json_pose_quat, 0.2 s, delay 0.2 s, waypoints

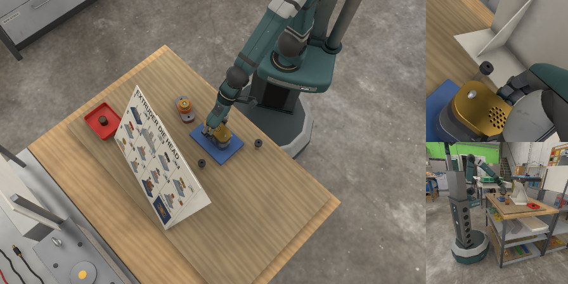R 478 -190 911, 1 5 -100, 86 -51 -1, 49, tips 14 15 125, 20 79 125, 3 80 125. Base. Camera 1040 -69 2137, -38 -9 -92, -27 96 1
{"arm": {"position": [0.478, -0.190, 0.911], "rotation": [0.017, -0.867, -0.497, -0.018], "gripper": 0.049, "thumb": [0.014, 0.015, 0.125], "index": [0.020, 0.079, 0.125], "middle": [0.003, 0.080, 0.125]}, "base": [0.000, 0.000, 0.000]}

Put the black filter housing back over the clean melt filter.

{"arm": {"position": [0.478, -0.190, 0.912], "rotation": [0.017, -0.870, -0.493, -0.018], "gripper": 0.034, "thumb": [0.019, 0.058, 0.110], "index": [0.020, 0.049, 0.117], "middle": [0.004, 0.064, 0.120]}, "base": [0.000, 0.000, 0.001]}
